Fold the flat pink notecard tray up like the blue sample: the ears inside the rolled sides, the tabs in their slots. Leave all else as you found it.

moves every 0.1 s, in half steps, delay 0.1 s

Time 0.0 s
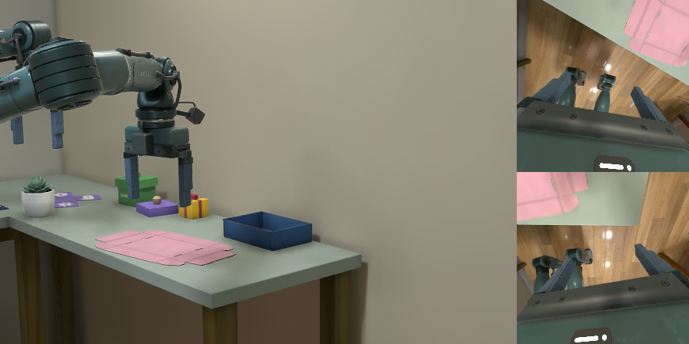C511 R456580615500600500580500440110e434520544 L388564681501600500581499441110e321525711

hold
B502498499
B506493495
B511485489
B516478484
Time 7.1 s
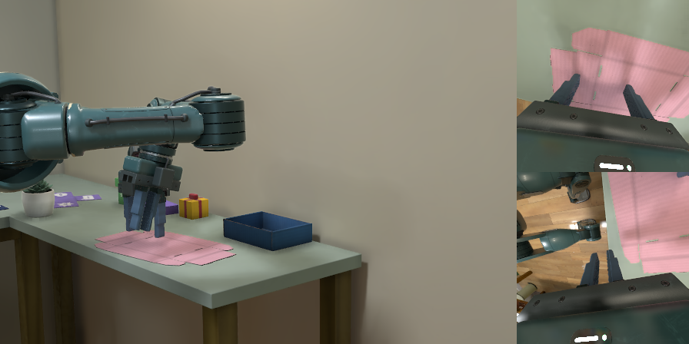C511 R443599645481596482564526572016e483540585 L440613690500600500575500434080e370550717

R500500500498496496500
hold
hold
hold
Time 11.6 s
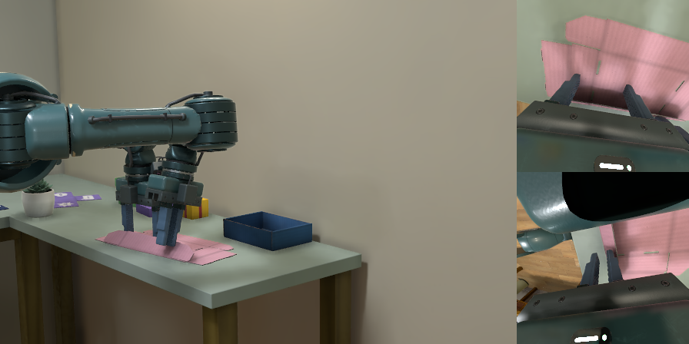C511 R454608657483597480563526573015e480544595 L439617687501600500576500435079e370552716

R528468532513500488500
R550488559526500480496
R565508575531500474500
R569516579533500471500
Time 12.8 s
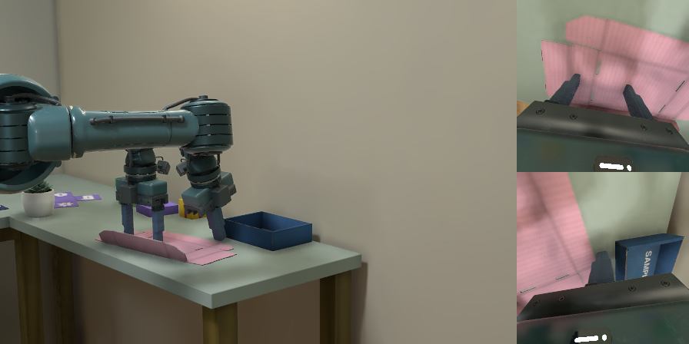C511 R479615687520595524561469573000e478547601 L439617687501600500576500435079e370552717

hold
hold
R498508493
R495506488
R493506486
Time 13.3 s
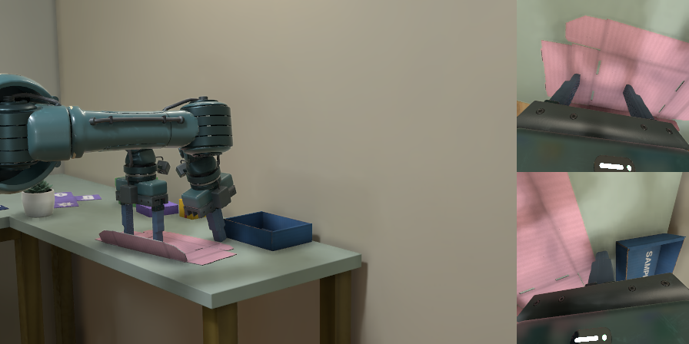C511 R479615687521595524561468573000e478546600 L439617687501600500576500435079e370552717

R494504489
R497502492
R495498493497500503500
R497496495
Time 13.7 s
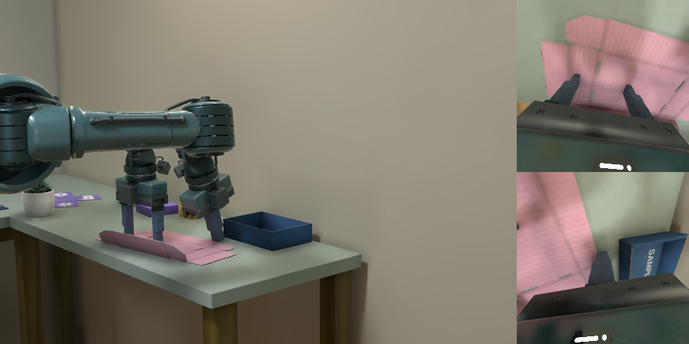C511 R479615686521595524561468572000e479546599 L439617687500600500576500435079e370552717

R497494495
R495490493
R494486492
R492486491
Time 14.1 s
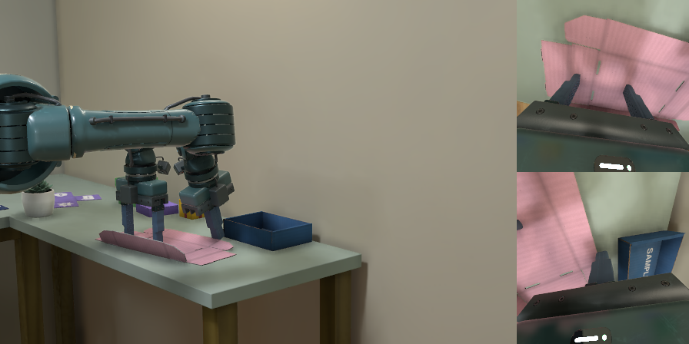C511 R478613685521595524561468572000e479545598 L439617687500600500576500435079e370552716

R489486488
R486486485
R483488483
R483490480
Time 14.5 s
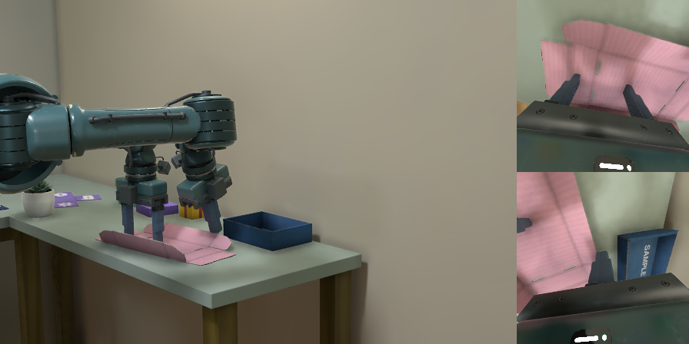C511 R477609683521595525561468572000e480543596 L439617687500600500575500434079e371552716

R480496477
R478504476
R480508477495498503530
R492500488485498511500e496490510
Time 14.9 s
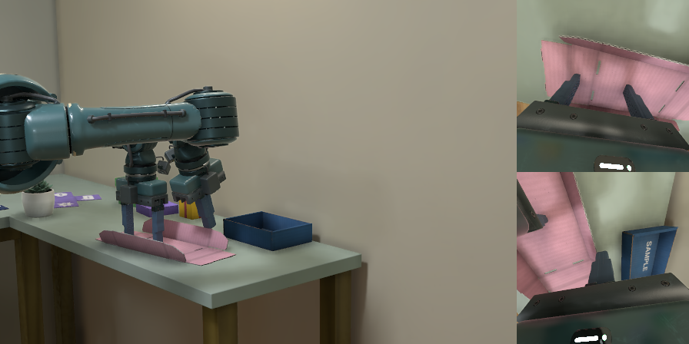C511 R474606680521595525561468572000e481542593 L439617687501600500575500434079e371552716

R506492502477500520540e489488531
R509492511476500524535
R503506505481498528500
R500528500486498528500
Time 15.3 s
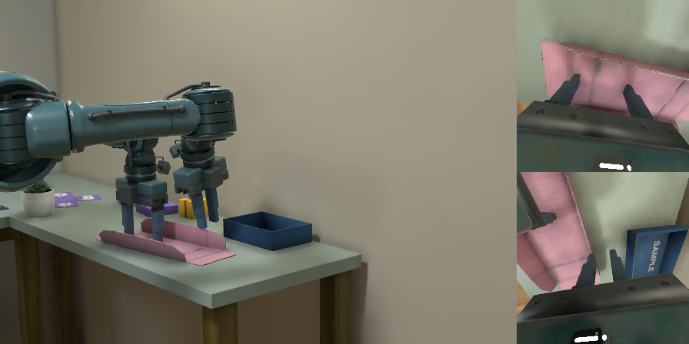C511 R473605680507599511564487576034e479541599 L439617687501600500575500434079e371551716

R498542496492498525494
R494538495499500520500
R492524491504500514477
R494512489505500507500
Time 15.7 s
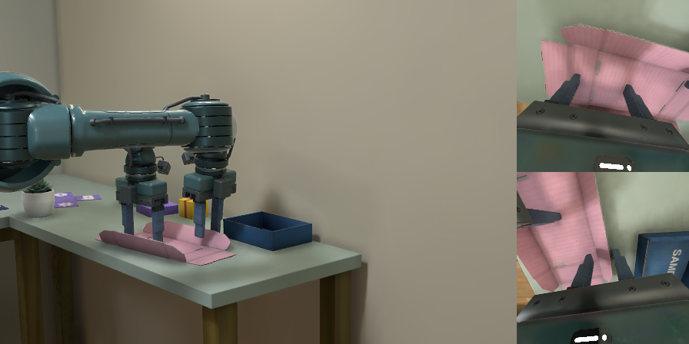C511 R473612679491599507564500576030e479547599 L439617687501600500575500434079e371551716

R491510486
hold
hold
hold
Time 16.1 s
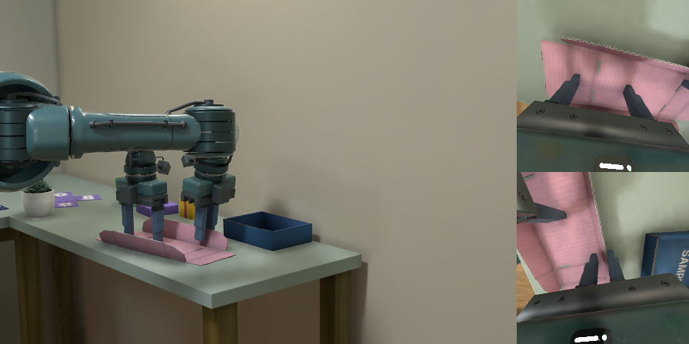C511 R471612677489599509564500577018e480548597 L439617687501600500575500434079e371551716

R500504500499500502482
hold
hold
R502504501500500500500
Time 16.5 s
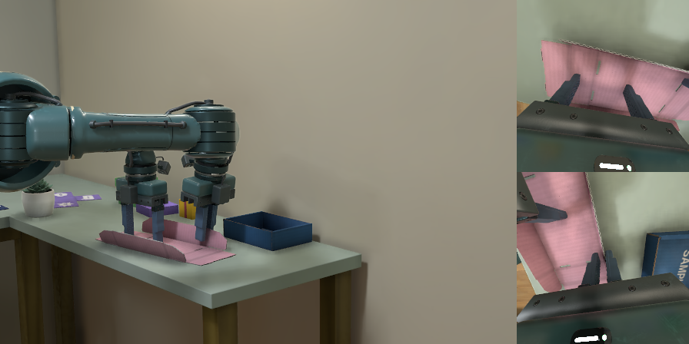C511 R471612677489599508564501577002e480548597 L439617687501600500575500434079e371551716

hold
hold
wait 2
R502504501 L499508502500500503493
R501504498 L497486503499498502479
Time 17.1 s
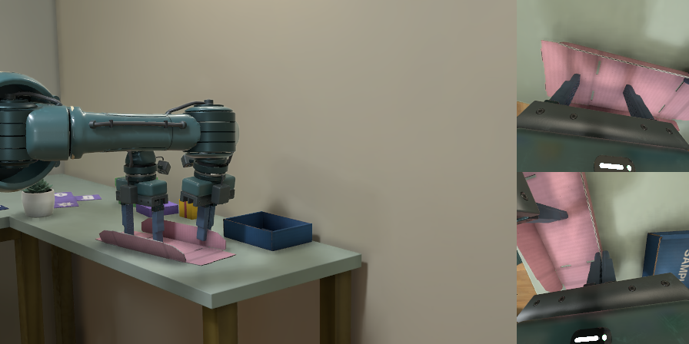C511 R471612677489599508565501576001e480548597 L439617687500600500575500434079e371551716

L495460509497490497500
L496438517494478492475
L497448524487462491500
L499464531482446490486
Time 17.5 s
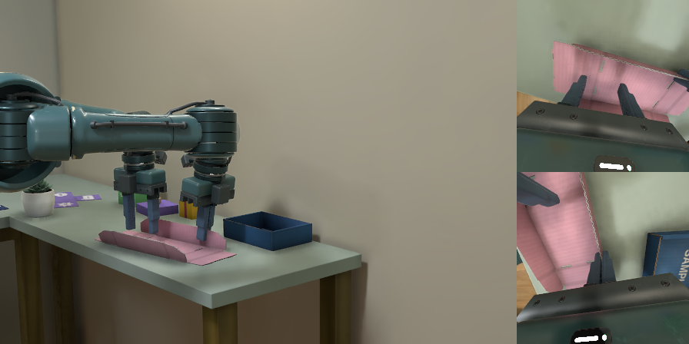C511 R471612676489599509564501577001e480548597 L438608689504600497582495443048e366548720

L504482535478438492500
L508490536477434496496
L510498535476432500500
L511500533477432502495
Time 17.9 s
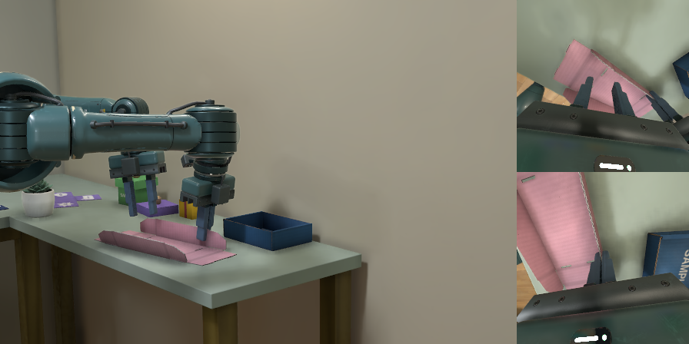C511 R471612676489599509564501577001e480547596 L439604696512598485598486486035e359550723

L514502533477434502500
L515502534477434502495
L515502534475434502500
L515502534475434502496
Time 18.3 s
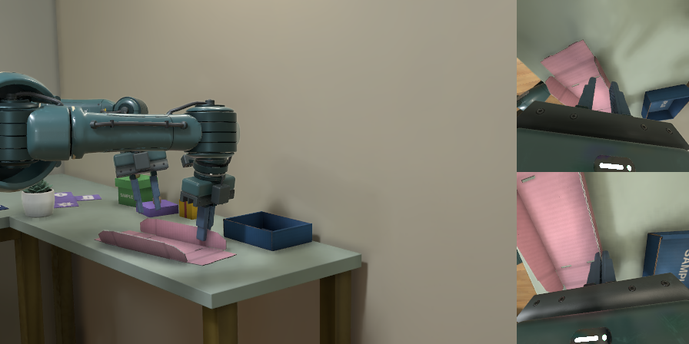C511 R471612676489599509564501577001e480547596 L442604703521595476593489536025e355552724

L515512534476434503500
L515526534479438503500
L512540523486460501500
L505546512494484500510
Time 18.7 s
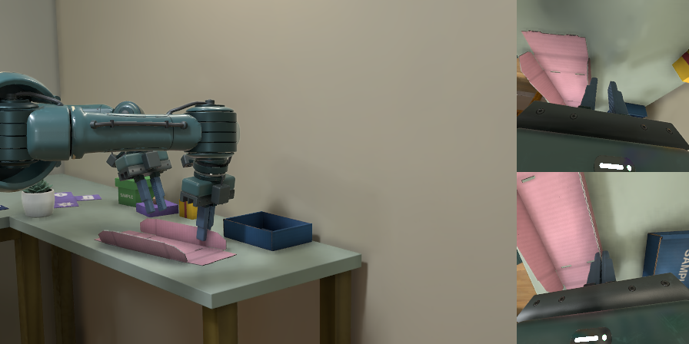C511 R471612676489599509564501577001e480547596 L445607710531591472568500574021e352556725

L495532496
L489514485501500498521
L487500478
L485500474500502500514
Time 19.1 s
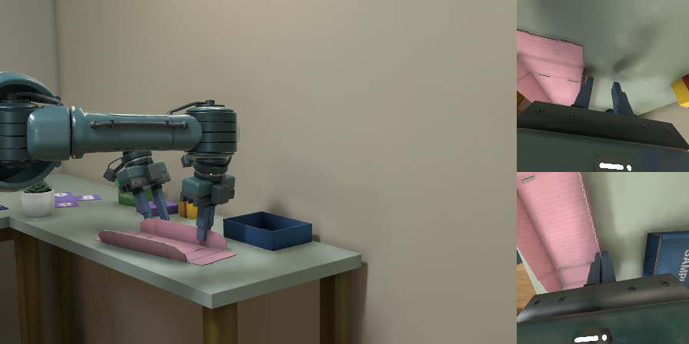C511 R471612676489599509564501577001e480547596 L444613709532591472565500576042e350558725

L492500469
L499500465
L511500460
L520500462500500500486
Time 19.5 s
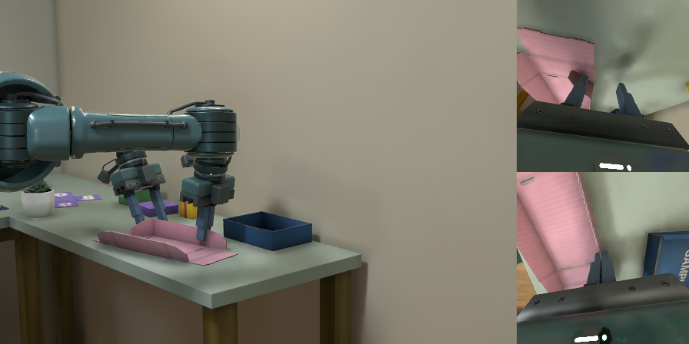C511 R471612676489599508564501577001e480547596 L442613703532591472566500575052e351559725

L526502467
R502504501 L528502474500500500475
L524500481
L518500489500500500479
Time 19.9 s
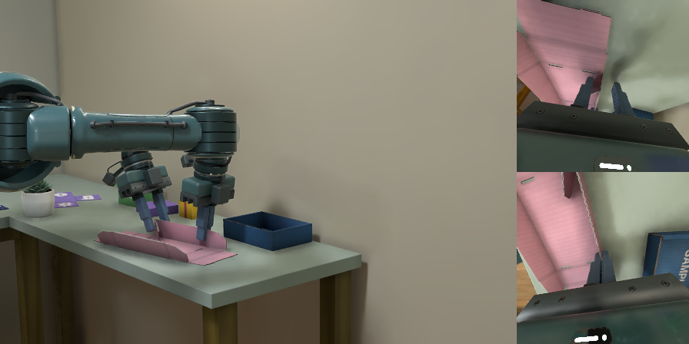C511 R471612676489599508564501577001e480547597 L448613696532591472566500575026e356559723

L512500495
L507498498
L504484501500500500506e504486501
L497470500500498500518e498478506
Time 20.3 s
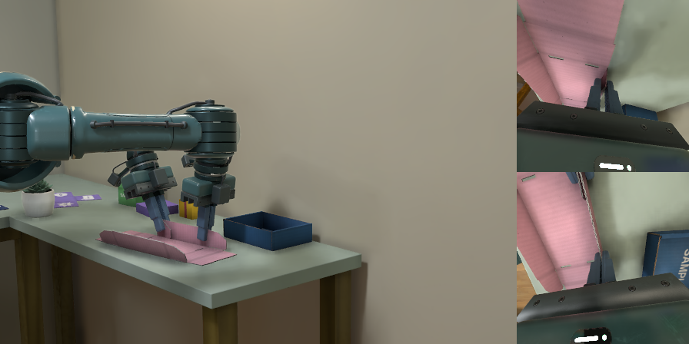C511 R471612676489599509565501576001e480547596 L449612695531591472566500575009e358558722

L481460494
L460462482500500500514
L441474467
L425490456500500500506
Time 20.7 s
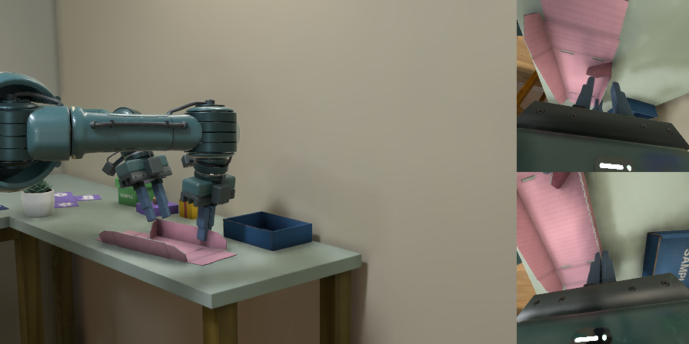C511 R471612676489599509564501576001e480547596 L444604692532591472566500575032e352554725

L417502452
L417502449500500500505
L416502448
L417504449499500502505
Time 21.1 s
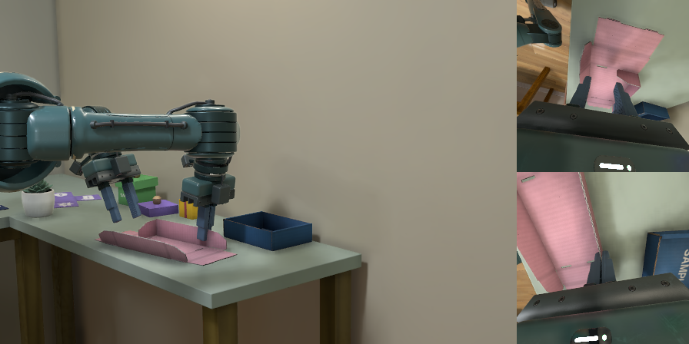C511 R471612676489599509564501577001e480547596 L427604682533591473565499576043e339554728

L422514453
L432526457
L457538470e477514499
L482544487e491514498
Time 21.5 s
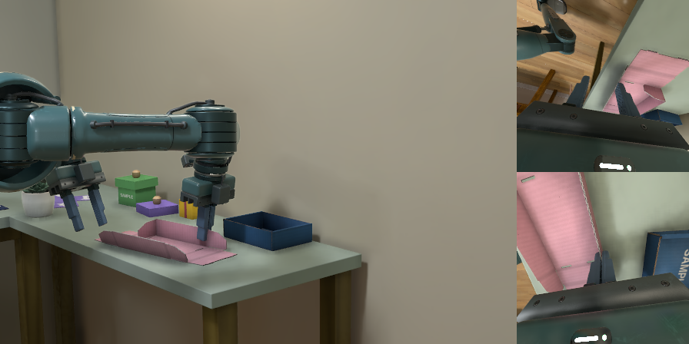C511 R471612676489599509564500577001e480547596 L412608672532591472565500576048e331556729

L506532508
L519514521
L523500525
L523498525500500500504
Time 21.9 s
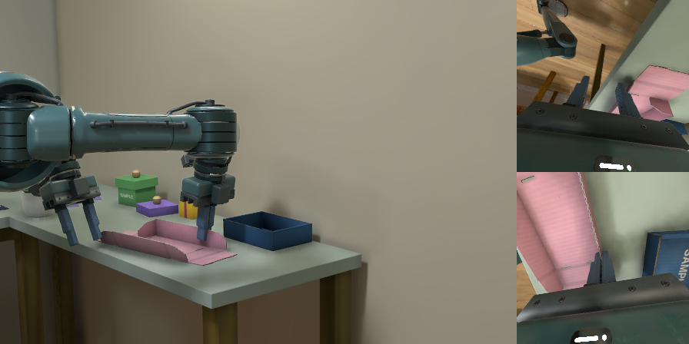C511 R471612676489599509564501577001e480547597 L413613674532591472565500576048e332557729

L527500526
L532500525
L537500521
L542500515
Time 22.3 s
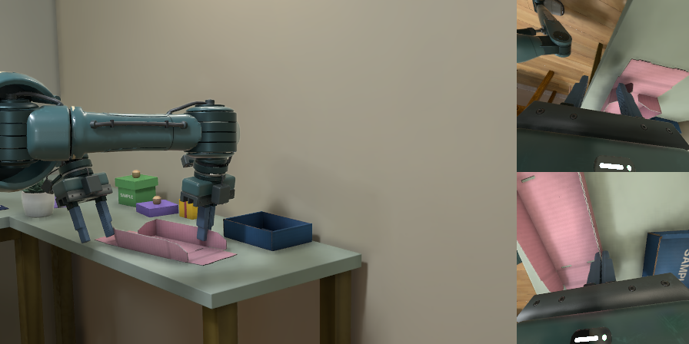C511 R471612676489599509565500576001e480547597 L419613679532591472566500575052e335557728

L544500501
L543500487500500500486
L537500479
L528500477501500498476
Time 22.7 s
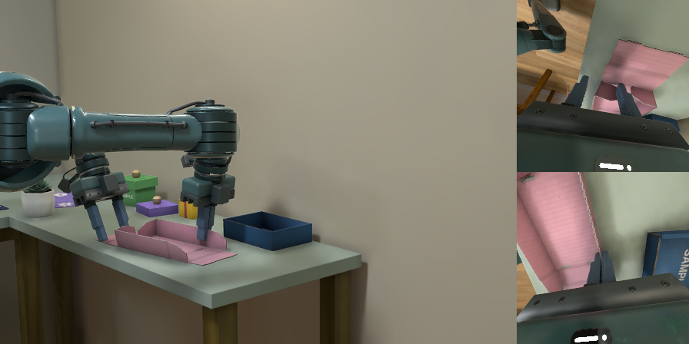C511 R471612676489599509564501576001e480547597 L428613679532591472566500575042e344558727

L520500480
L514502483500500500479
L511502491
hold
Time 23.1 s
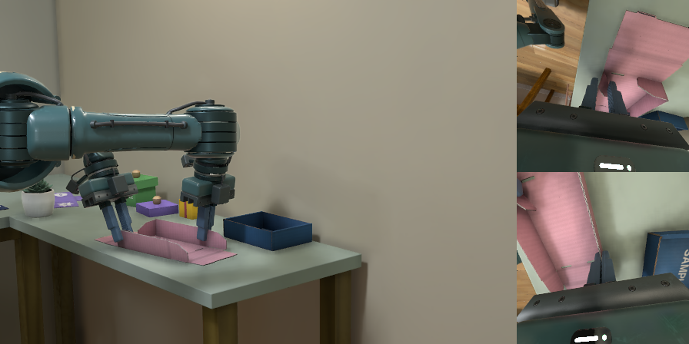C511 R471612676489599509564501577001e480547597 L431613675532591472566500575010e348559726

L503500500500500500497
hold
hold
R500504500 L500484497501500498510
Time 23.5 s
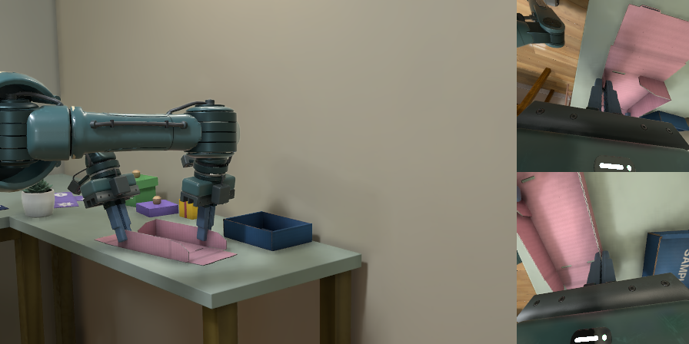C511 R471612676489599509564501577001e480547596 L432613675531591472565500576006e348559726

R501504498 L496466499501500498525
L481454513500498500500
L462454531499498502526e454472516
R501500498505500504500 L441466552e422474520
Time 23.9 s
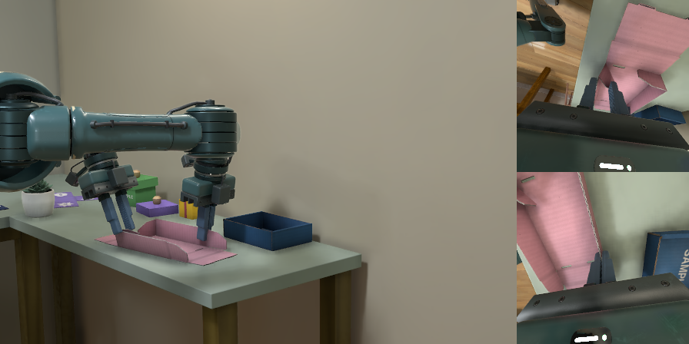C511 R471612676489599509564500577001e480548596 L429606676532591473564500576032e344554727

R503496497508500509500 L424482569500500500522e399484516
R504492498511500512500 L418496580e386492509
R503490500511500512500 L422508575500500500507e397494500
R503490500511500512500 L450530549
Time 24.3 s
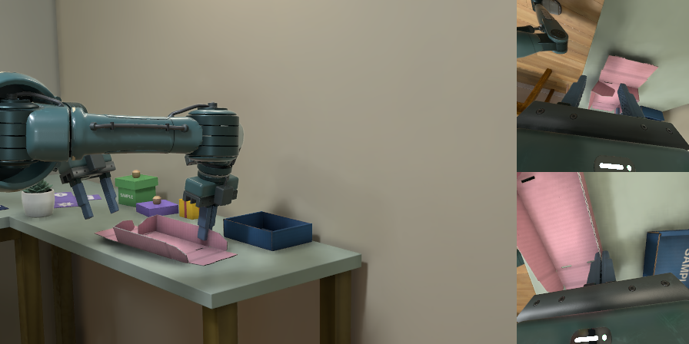C511 R471611676482597514564501577001e481549592 L414602691533591473564499577060e322552729

R504492498509500511500 L477546520
R504496498508500507500 L511536491
R500500500503500503500 L531512471
R497504500497500497500 L537496466509494492500
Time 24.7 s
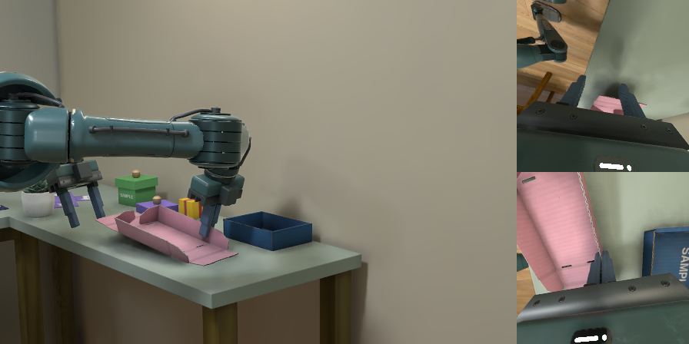C511 R472610676476595519564500577001e482550589 L411609694533591473564500577060e323554729

R499508502492500491500 L533492471519488484500
R489506506491500489500 L533490471523484483500
R489508506491500489500 L532492469524480484500
R495510503491500489500 L531492471524478484500
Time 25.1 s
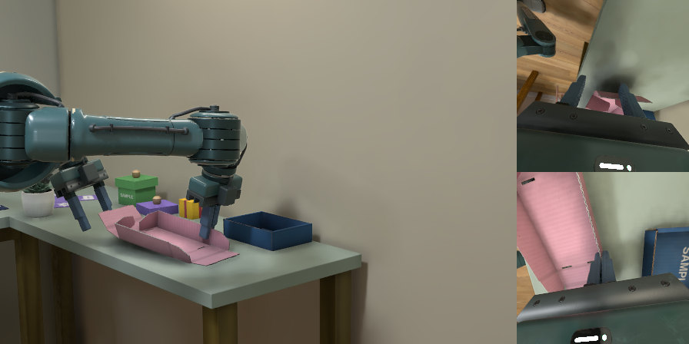C511 R472611676483598513564501577001e481549593 L418607688542590488556484581060e329555729

R497508503492502488500e494488519 L529496470523480486500
Re497490513 L530502468525482487500
L529506470523484488500
R502504501500502500500 L528500480517490493500
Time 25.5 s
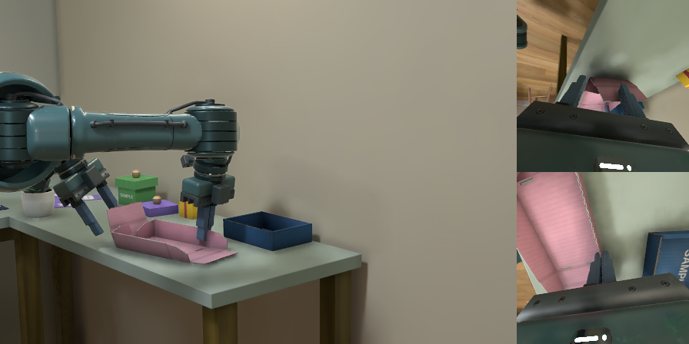C511 R471612676489599509564500577001e480547596 L425607681552585513540463584060e343558727

L525492490508496497500
L524490505
L525494514e507492501
L525498514e507490501
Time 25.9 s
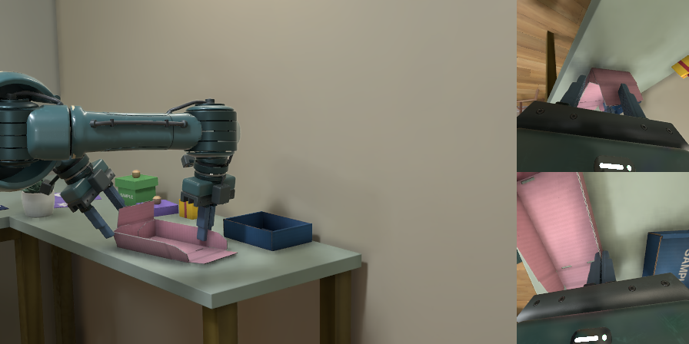C511 R471612676489599509564501577001e480547596 L429606680553583517538459583060e348558726

L523498510e513490498
R500504500 L521500500503502500500
L519502493504504501500
L518506489505504504500
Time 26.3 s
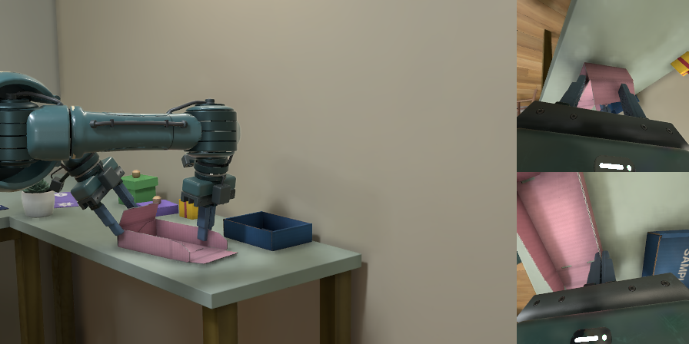C511 R472612676489599509564500576001e480547596 L433606681552583517540458582061e352557725

L516510490502506507500
L516512490503506508500
L514514493505506510500
L512514495504506511500
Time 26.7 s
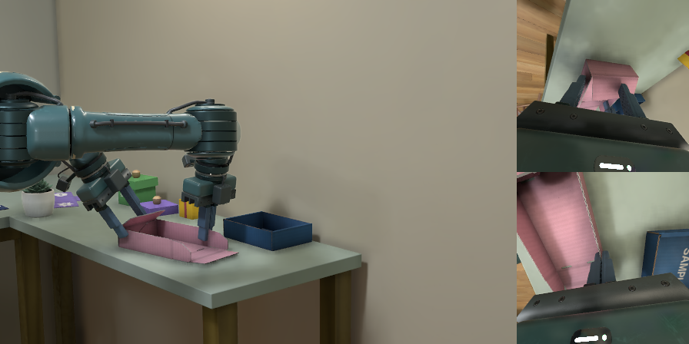C511 R472612676489599509564500576001e480547596 L436607679549586518544458579061e357556723

L508514499501506514500
L504514501503506518500
L503516503503506521500
L503512503503504515500
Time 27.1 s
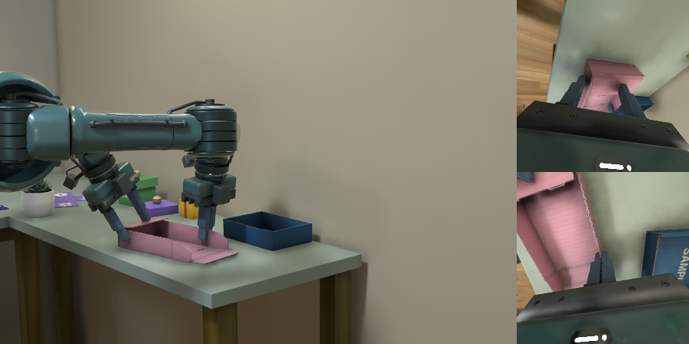C511 R472612676489599509565500576001e480547596 L437609679539590517552463577060e362554721

hold
hold
hold
hold
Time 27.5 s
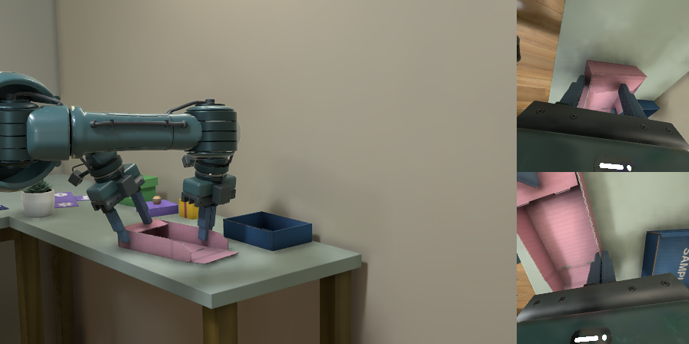C511 R472612676489599509565500576001e480547596 L437609679535592517555465576060e363554721

L494514498498508514506
L485520493496518529514
L477518496497540540500
L475512507497562543500
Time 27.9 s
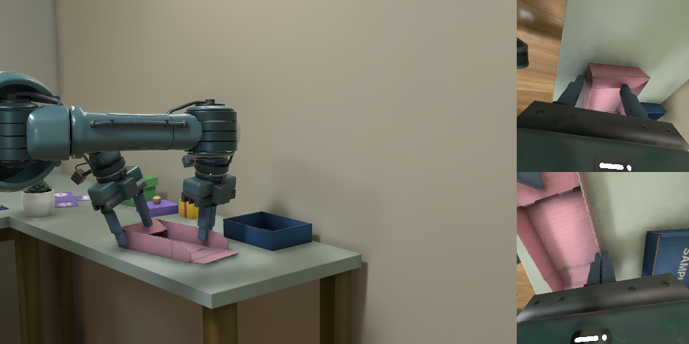C511 R472612676489599509565500576001e480547596 L435611678525596514565473571074e365553719

L479510519497582540500
L484510528497592534495
L495508530493596523500
L506508529491596516486
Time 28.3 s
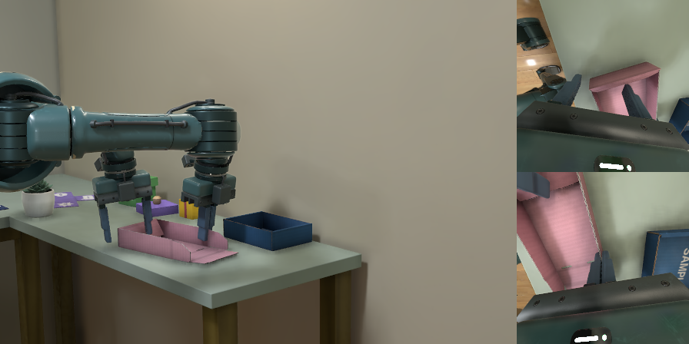C511 R471612676489599509565500576001e480547596 L432613682504600504598495521070e366550719

L513508525495594509500
L516510519497590503483
L516508512500580500500
L515508507500568500465
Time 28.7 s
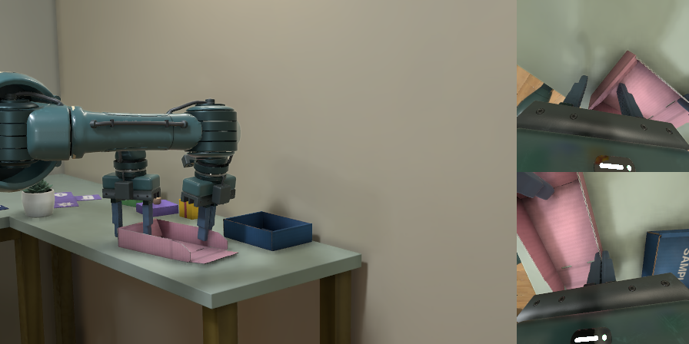C511 R471612676489599509565500576001e480547596 L435614687500600500590500457045e367550719

L510504504500542500500
hold
hold
L497500503502500501500
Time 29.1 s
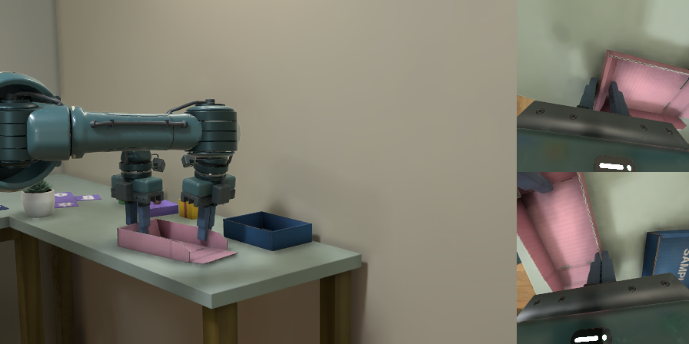C511 R471612677489599509565500576001e480547596 L436615687500600500577500436018e368551718

hold
L499500502502500501491
L497498503500500500491
L496498502500500500492
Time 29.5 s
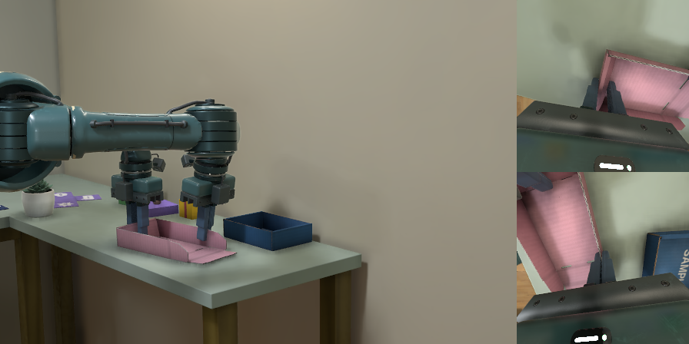C511 R471612677489599509565500576001e480547596 L436615687500600500577500436015e368550718

L497498503502500501493
L499498502502500501493
L499500502502500501494
L500500500502500501494
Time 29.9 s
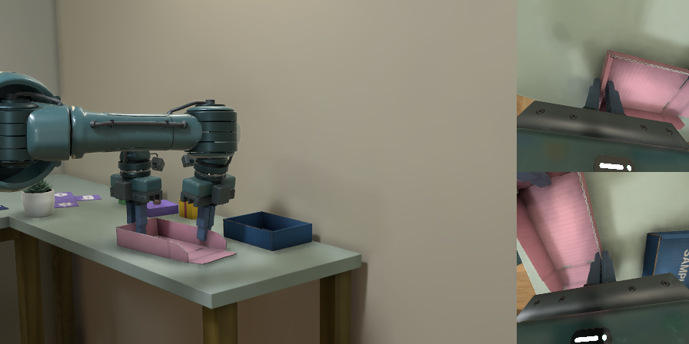C511 R471612677488599510564500576001e480547596 L436615688501600499576499436011e367550719

L500500500502500501495
L500500500502500501495
hold
hold
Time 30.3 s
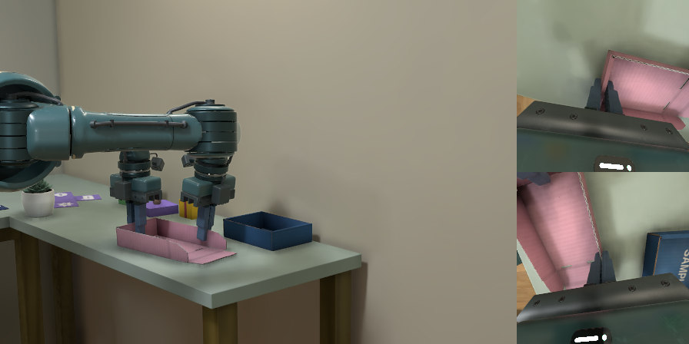C511 R471612676488599509564500576001e480547596 L436615688500600500576500436008e368550718

hold
hold
R500500500500500500500
L501498498500500500490
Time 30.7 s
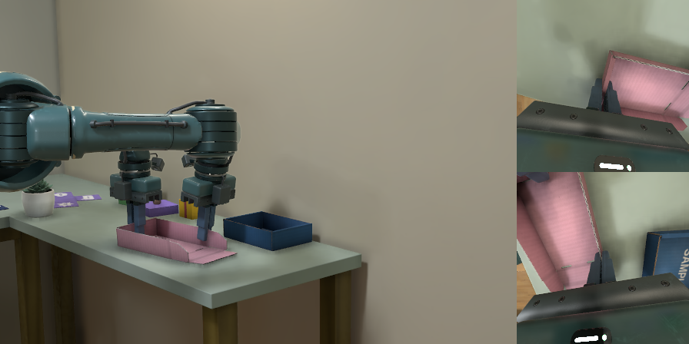C511 R471612676488599509565500576001e480547596 L436615688500600500577500436006e368550718

hold
hold
R500500500
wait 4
R500500500500500500514 L500510500
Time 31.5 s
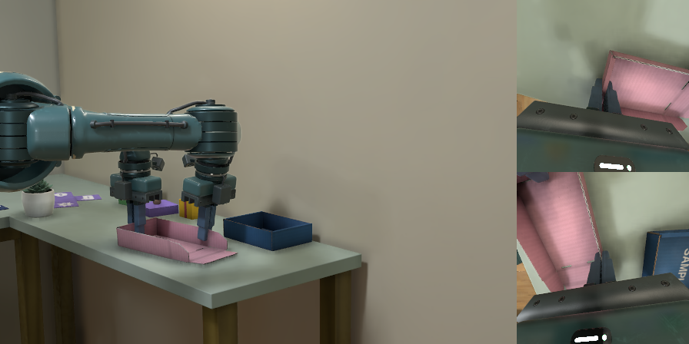C511 R471612676488599509564500576001e480547596 L436615688500600500577500436005e368550718

R500498500500500500516 L499520502
R501486498498500499500 L499524502
R508472497498498499500 L499528502
R530462496502498501500 L497530503
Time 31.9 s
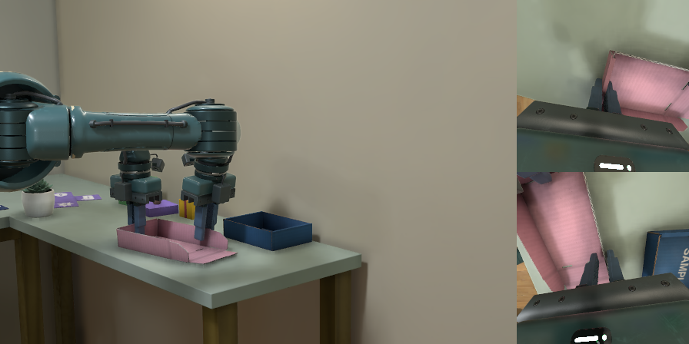C511 R471610676489599509564500577017e480546596 L436615688500600500576500436005e368551718

R549466498
R561492500503500503500 L497520503
R558520503503500503500 L497514500
R541540504 L499512502
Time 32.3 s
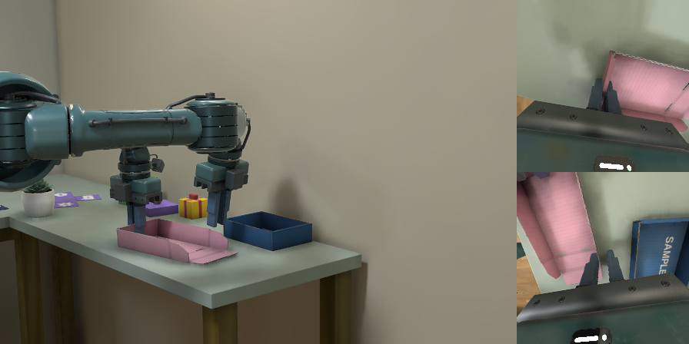C511 R483606675487599511564500577017e481546594 L436616688500600500576500436006e368551718

R516540503
R497526497500500500500
R491512489500500500513
R485502484
